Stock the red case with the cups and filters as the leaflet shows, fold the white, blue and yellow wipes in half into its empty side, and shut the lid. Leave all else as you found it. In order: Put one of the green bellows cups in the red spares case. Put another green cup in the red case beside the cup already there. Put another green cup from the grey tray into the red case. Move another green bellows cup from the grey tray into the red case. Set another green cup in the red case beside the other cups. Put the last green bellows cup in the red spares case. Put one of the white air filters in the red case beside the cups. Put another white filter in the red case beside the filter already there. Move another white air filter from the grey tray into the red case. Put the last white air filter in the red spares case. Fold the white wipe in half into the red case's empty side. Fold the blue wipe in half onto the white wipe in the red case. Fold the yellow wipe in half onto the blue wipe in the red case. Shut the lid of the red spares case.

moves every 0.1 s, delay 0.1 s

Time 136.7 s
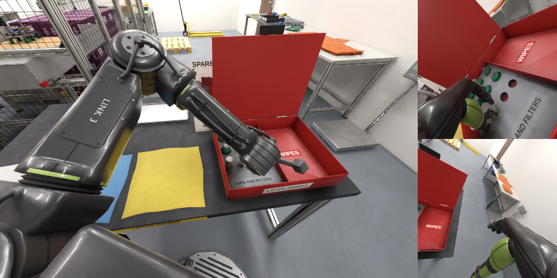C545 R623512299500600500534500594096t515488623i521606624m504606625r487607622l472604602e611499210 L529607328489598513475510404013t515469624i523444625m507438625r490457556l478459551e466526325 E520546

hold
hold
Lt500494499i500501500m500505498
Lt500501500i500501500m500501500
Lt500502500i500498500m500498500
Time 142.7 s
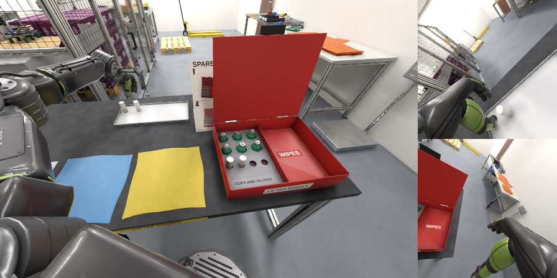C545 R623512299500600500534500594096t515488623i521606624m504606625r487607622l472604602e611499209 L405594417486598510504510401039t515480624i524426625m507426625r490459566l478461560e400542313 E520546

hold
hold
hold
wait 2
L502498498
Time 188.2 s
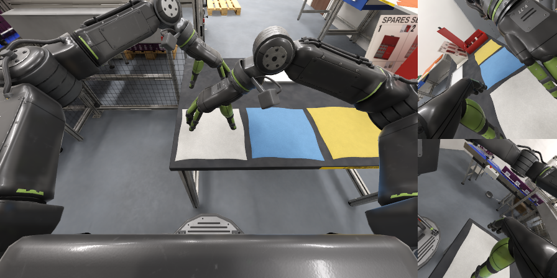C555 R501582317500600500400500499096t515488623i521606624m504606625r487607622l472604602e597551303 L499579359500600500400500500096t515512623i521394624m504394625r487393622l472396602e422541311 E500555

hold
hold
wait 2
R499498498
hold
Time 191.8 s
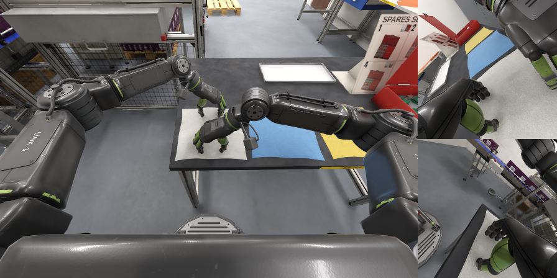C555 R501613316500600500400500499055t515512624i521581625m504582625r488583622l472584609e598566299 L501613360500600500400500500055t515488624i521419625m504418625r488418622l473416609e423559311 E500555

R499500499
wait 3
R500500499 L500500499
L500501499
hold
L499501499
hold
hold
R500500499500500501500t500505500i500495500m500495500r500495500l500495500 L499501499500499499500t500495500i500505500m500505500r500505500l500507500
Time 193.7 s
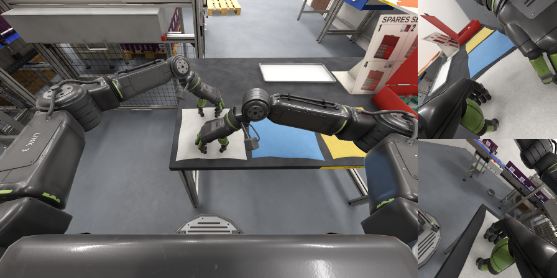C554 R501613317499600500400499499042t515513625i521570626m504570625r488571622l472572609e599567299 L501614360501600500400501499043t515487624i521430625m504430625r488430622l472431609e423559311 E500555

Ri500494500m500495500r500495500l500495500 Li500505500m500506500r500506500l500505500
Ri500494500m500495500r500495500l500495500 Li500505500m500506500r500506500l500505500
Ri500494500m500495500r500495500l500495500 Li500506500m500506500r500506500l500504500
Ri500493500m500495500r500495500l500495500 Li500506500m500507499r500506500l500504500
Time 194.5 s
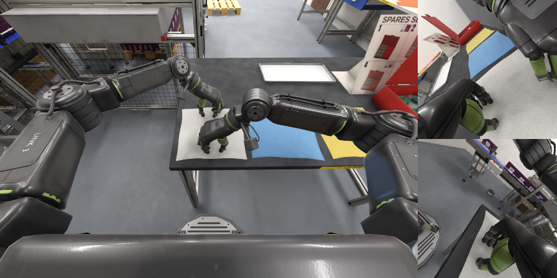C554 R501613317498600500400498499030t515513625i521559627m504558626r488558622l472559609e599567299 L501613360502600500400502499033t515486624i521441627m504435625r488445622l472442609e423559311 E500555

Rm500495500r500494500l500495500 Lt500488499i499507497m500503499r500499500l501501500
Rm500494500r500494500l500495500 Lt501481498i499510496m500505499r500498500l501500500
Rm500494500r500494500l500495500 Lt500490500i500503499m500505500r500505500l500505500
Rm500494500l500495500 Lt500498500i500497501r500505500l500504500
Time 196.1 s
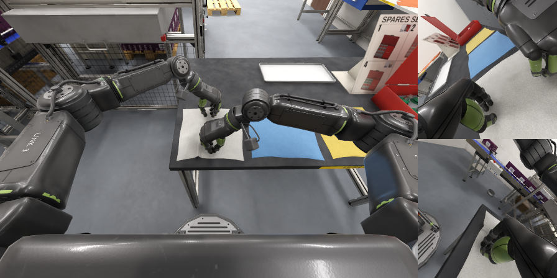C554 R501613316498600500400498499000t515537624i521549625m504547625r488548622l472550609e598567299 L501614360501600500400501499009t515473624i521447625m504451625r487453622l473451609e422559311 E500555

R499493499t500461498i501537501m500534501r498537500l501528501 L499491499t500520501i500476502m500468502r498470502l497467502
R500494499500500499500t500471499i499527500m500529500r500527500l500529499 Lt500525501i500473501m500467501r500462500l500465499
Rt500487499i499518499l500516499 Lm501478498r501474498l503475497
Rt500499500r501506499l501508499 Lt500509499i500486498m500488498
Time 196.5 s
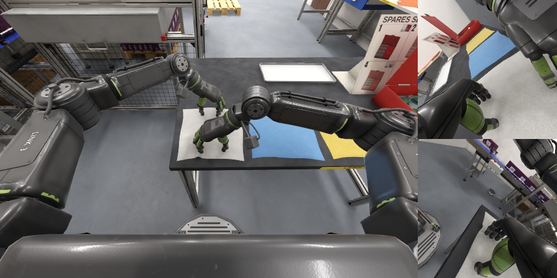C555 R501611316500600500400500499067t515503624i521584626m504585626r487586622l472585610e598566299 L501612360501600500400501499055t515490625i521421627m504419627r486419624l470416611e423558311 E500555

Rl501503499 Lm500494499r501495498l502495498
R499499499i500501500l501503499 Ll501497499
Li500498500
hold
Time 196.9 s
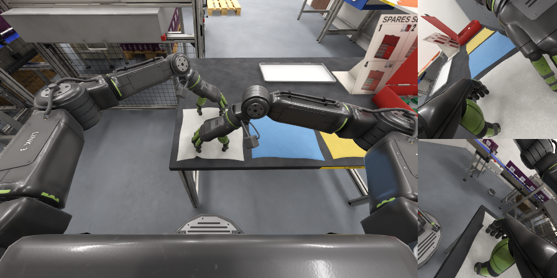C555 R501611316500600500400500499071t515504624i521589626m504590625r487590622l473589609e598566300 L501612360501600500400501499069t515496624i521411625m504411625r487410621l472409608e422558311 E500555

hold
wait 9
R498499499t500506500i500496500m500495500r500495500l500496500 L501499499t500494500i500505500m500505500r500506500l500505501
R496499499l500496500 L502498499
R495499499t500506500i500496500m500495500r500495500 L503498499t500494500i500505500m500505500r500505500l500505500
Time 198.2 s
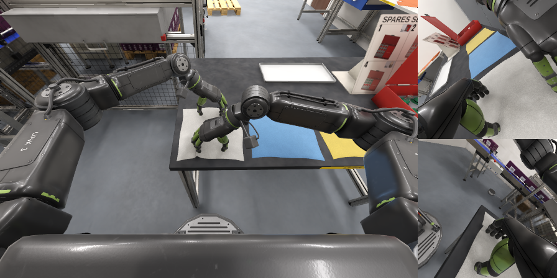C555 R501611316500600500400500499066t515507624i521587626m504587625r487587622l473586610e598566300 L501612360501600500400501499065t515493624i521414625m504413625r488413621l472412609e423558311 E500555

R495500499t500504500i500496500m500495500r500496500l499501499 L502499499t500499500i500501500m500501500r500504500l500503500
Ri500496500l499503498 L501500499t500493500i500504500m500502500
R499501499t500506500m500499500r500495500l499498498 L500501499t500498500i500503500m500503500
R500502499t500501500i500500499m500499500r500498500l499504498 L500502499t500493500i500504500
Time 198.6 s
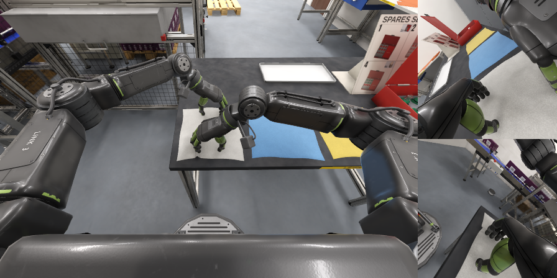C555 R499612316500600500400500499055t515512624i521582626m504582625r487582622l474582611e596566301 L502612360501600500400501499055t515487624i521418625m504416625r488418621l472416609e423558311 E500555

R500502499i500499500r500501500l499502498 L500502499t500501500i500501500
R499502499r500502500l499502499 L500502499i500499500
R499502499r500501500 L499502499i500499500
R500502499 L499502499
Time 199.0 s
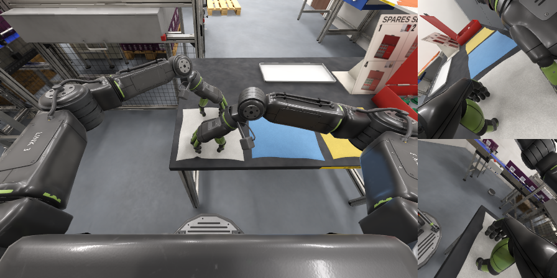C555 R499613316500600500400500499054t515513624i521581625m504581625r487582622l472584609e596567300 L502613360501600500400501499053t515487624i521419625m504419625r488418621l472416609e424559311 E500555

R500502499 L499501499
L500501499
hold
Rm500501500 Lt500501500
hold
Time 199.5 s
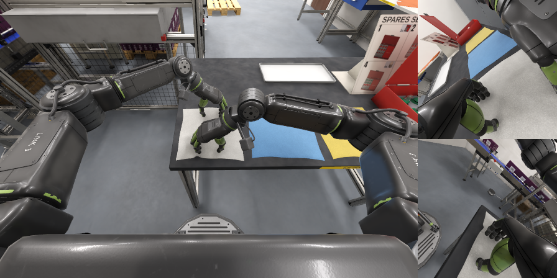C554 R499613317500600500400500499054t515512624i521581626m504581625r487582622l472583609e596567301 L502614360501600500400501499053t515487624i521419625m504419625r488418621l472416609e424560311 E500555

Rt500505500i500495500m500495500r500495500l500494500 Lt500495500i500505500m500505500r500505500l500504500
hold
Rr500495500l500494500 Li500505500m500505500r500505500l500504500
Rt500505500i500495500m500495500r500495500l500494500 Lt500495500i500505500m500505500r500505500l500504500
Ri500494500m500495500r500495500l501494500 Li500505500m500505500r500505500l500504500
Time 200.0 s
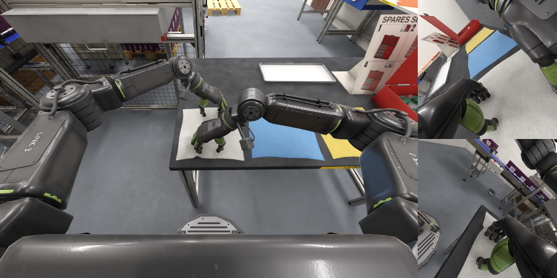C554 R499613317500600500400500499048t515514624i521579626m504577625r487577622l472577609e596567301 L502614360501600500400501499048t515486624i521423626m504422625r488424621l472420609e424560311 E500555

Rm500495500r500495500l501494500 Li500505500m500505500r500505500l500504500
Rt500505500i500494500m500495500r500495500l500495500 Lt500501500i500506500m500505500r500504500l500504500
Rt500505500i500493499m500495500r500495500l500495500 Lt500501500i500506500m500505500r500504500l500504500
Rt500505500i500493499m500495500r500495500l500495500 Li500507500m500505500r500504500l500504500
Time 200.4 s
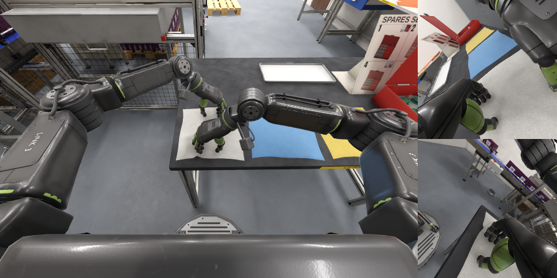C554 R499613317499600500400499499040t515518624i521576626m504570625r487570622l472569609e596567301 L502614360501600500400501499042t515485624i521426626m504429625r488430621l472426609e424560311 E500555

Rt500505500i500493499m500495500r500495500l500495500 Li500508499m500505500r500504500l500505500
R500501499t500506500i500495500m500495500r500495500l500495500 Li500504499m500505500r500504500l500505500
Rt500506500i500496500m500495500r500495500l500495500 Lm500505500r500504500l500505500
Rt500507500i500496500m500495500r500495500l500495500 Lm500505500r500504500l500506500
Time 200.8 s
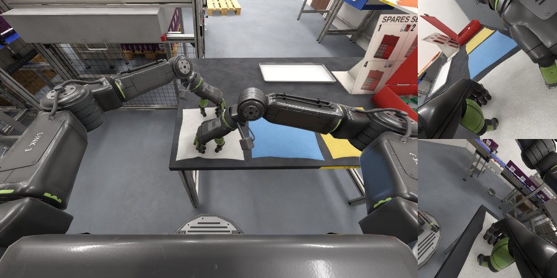C554 R499613317500600500400500499031t515520625i521568625m504564625r487564622l472563609e596567301 L502614360501600500400501499038t515485624i521429626m504435625r488435621l472432609e424560311 E500555

Rt500503500i500495500m500495500r500495500l500495500 L498501499500500501500m500506500r500504500l500506500
Ri500495500m500495500r500495500l500495500 Li500501500m500506500r500504500l501506500
Rt500502499i500495500m500495500r500495500l500495500 Lt500493500i500502500m500502499r500502500l501501500
Ri500494500m500494500r500495500l500495500 Lt501480497i500509498m500505497r500501500l501500500
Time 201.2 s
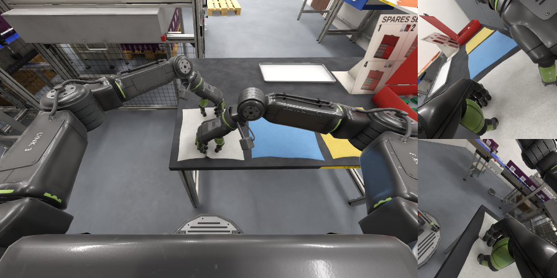C554 R499613317500600500400500499025t515521625i521563626m504558626r487558622l472557609e596567301 L502613360501600500400501499035t515485624i521431625m504438626r488440621l472439610e424559312 E500555

Ri500494500m500494500r500495500l500495500 Lt502470493i500515496m501508496r500501500l500500499
Ri500493500m500494500r500494500l501495500 Lt503469491i499516496m501509497r500502500l500502500
Ri500492500m500494500r500494500 Lt502479493i499512497m500508498r500504500l500504500
Rt500504500i500495499m500497500 Li500508498m500507499r500506500l500505500
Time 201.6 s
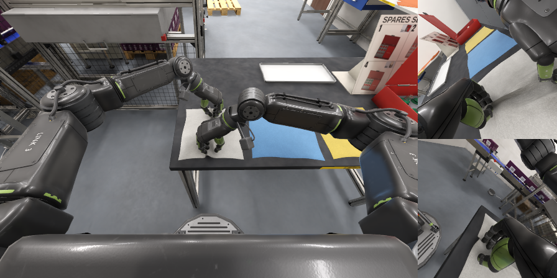C555 R499613317500600500400500499019t515521624i521559627m504551626r487551622l472551609e596567301 L502614360500600500400500499000t517458619i520444623m505446623r488441621l473439609e424560311 E500555

Rt501516497i499490496m500496498r500497500l500499500 Lt501488495i500510497m500507498r500506500l500506500
Rt502528493i499484493m501494496 Lt501486495i500511497m500507499r500505500l500505500
Rt503535488i499481492m501492495 Lt501485494i499512496m500507498r500504500l500504500
Rt503524491m501494497 Lt501484494i499513496m501508498r500504500l500504500
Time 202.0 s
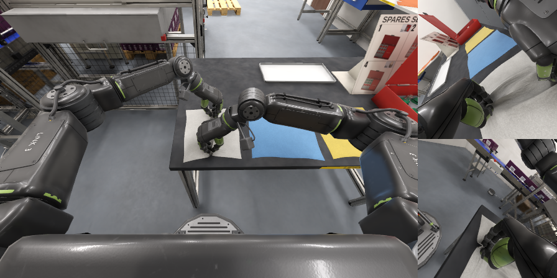C555 R499613317500600500400500499000t516535622i521550624m504546624r487547622l472549609e596567300 L502614360500600500400500499000t517458620i521445624m504450624r488448622l472446609e424560311 E500555

Rt502524491m501492497 Lt501483492i499514495m501508497r500504500l500504500
Rt502524490i495489495 Lt501482492m501508497
Rt502525490i494489496 Lt501481491i499515494m500509496r500502500
hold
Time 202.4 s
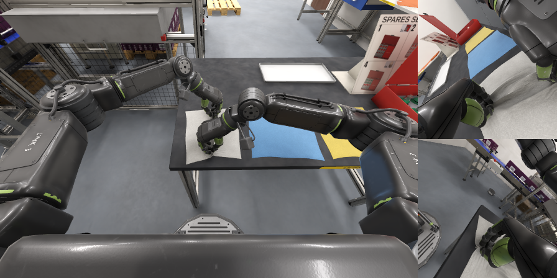C555 R499613317500600500400500499000t516535623i524548624m507546625r487547622l472549609e596567301 L502614360500600500400500499000t517459621i521446625m504452624r488452622l472451609e424559311 E500555

Ri496487494 Lt501480491m501509496
Rt503526489i498486494 Lt501479491i498515494m502507497
Ri498487494
Lt502478491i499516494
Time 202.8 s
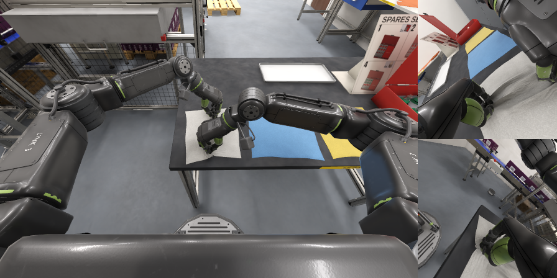C554 R499613317500600500400500499000t516541622i523545624m507544624r487547622l472549609e596567301 L502614360500600500400500499000t516459622i520446625m503454624r488453622l472451609e424559311 E500555

Rt503521491i497488494 Lt502478490i501517493
Ri498487493
R500499499i498485493 L499500499t501477490i497517493
R500496499t503521490 L499497499i492515494
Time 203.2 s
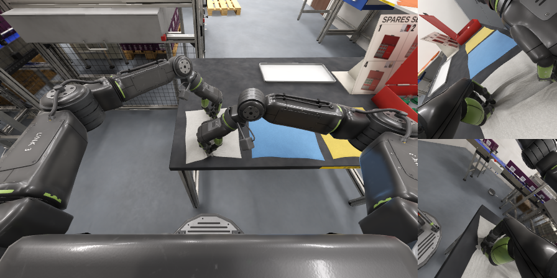C555 R499613316500600500400500499000t515541622i521547625m507544624r487547622l472549609e596567301 L502614360500600500400500499000t518458622i528448625m503456624r488453622l472451609e424559311 E500555

R500493499 L499494499e499494500
R500492499t503521490 L499492499t502478489i496518492
R500491499 L499491499
R500491499 L500491499
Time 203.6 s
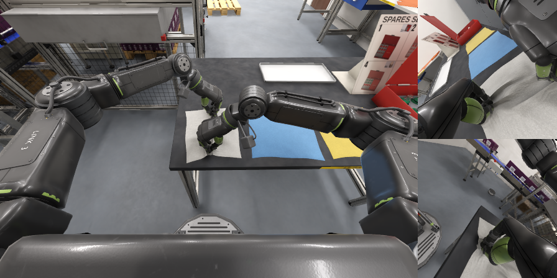C555 R499611316500600500400500499000t515542622i522547625m507544625r487547622l472549609e597566301 L502612360500600500400500499000t519457622i523446626m503456624r488453622l472451609e423557311 E500555

R500491499 L500490499i494518492
R500491499 L500491499i492517493
R500491499 L499491499i494518492
R500492499 L499491498i500520492
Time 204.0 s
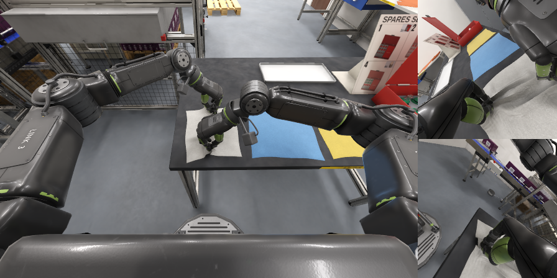C555 R500608316500600500400500499000t515542622i522547625m507544625r487547622l472549609e597564301 L502608360500600500400500499000t517456622i519445627m503457623r488453622l472451609e423556311 E500555

R500492499 L499491498
R500491499i498487493m498498496r500504500l500504500 L499492499i492517492
R500492499t502517492i498490494m497500497 L499492499i493518492
R500495499t501508496i499494497m498502499
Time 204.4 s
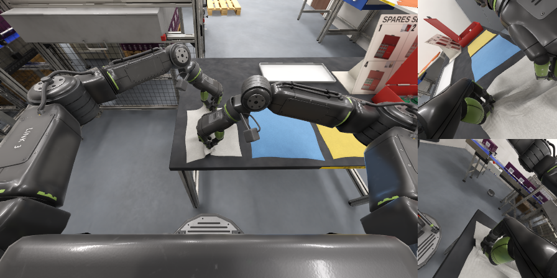C555 R500604316500600500400500499000t515543622i520549625m506545624r487549622l473551609e597563301 L501605360500600500400500499000t518455622i526446626m503457623r488453622l472451609e423554311 E500555

Rt501498500i501498499m499503501 L500497499
Rt501492502i501500500m499504502 Li500521491
hold
hold
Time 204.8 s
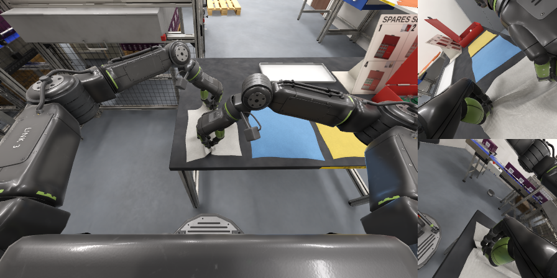C555 R500604316500600500400500499000t514539622i521550625m503550625r487551622l472553609e597562301 L501604360500600500400500499000t517455621i518444627m503457623r488453622l472451609e423554311 E500555

Rt500501500i500499500m500499500
R499499499t501513495i499493497m501496498
Rt503523490i498487494m501493496
Rt503523490i498487494
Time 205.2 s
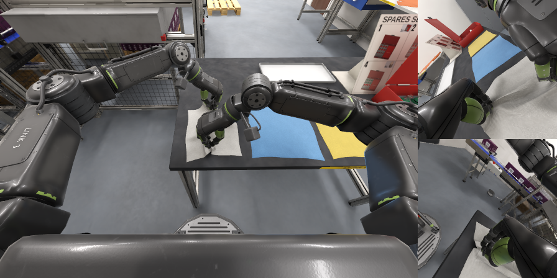C555 R500604316500600500400500499000t514541621i521549625m504548624r487551622l472553609e597562301 L502604360500600500400500499000t517455621i518444627m503457623r488453622l472451609e423554311 E500555

Rt502512495i499492496m501497498
Rt502502499i501496498m501500500
Rt501493501i502500500m500502501
Rt501493502
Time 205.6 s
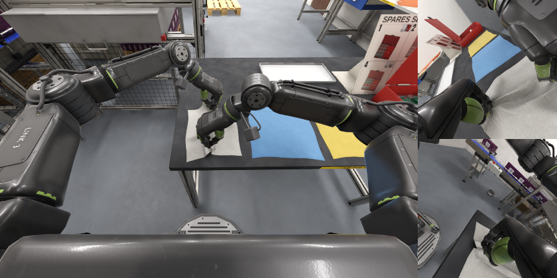C555 R500604316500600500400500499000t514542621i521550625m504549624r487551622l472553609e597562301 L502604360500600500400500499000t517455621i518444627m503457623r488453622l472451609e423554311 E500555

Rm500501501
Rt501504499i500497499m500499500
Rt500500501i500502501m500501500
Ri500502501m500501500
hold
Rt500501501
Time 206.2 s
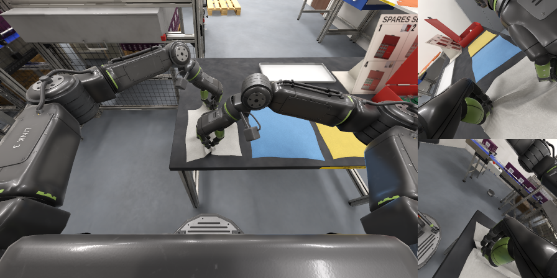C555 R500604316500600500400500499000t514537623i522551626m504550625r487551622l472553609e597562301 L502604360500600500400500499000t517455621i518444627m503457623r488453622l472451609e423554311 E500555

hold
Rt501503501
Rt501504501i499499500
Rt501504500
Rt501507497i499495498m500498499
